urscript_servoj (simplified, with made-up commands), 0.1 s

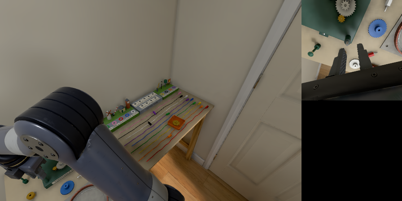R joints -34 35 78 0 67 82, 462 269 883, 1 0 -100, -74 -67 0, 25. Torso joints 390. Base. Camera 6 97 1428, 59 -52 -62, -66 -75 0
servoj([-0.5912, 0.6042, 1.3552, -0.0038, 1.1764, 1.4277])
rq_move(196)
set_torso([0.390])
set_base([0.000, 0.000, 0.0000])

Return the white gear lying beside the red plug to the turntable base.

servoj([-0.6995, 0.6382, 1.3492, 0.0003, 1.1480, 1.5338])
set_base([0.000, 0.000, 0.0001])
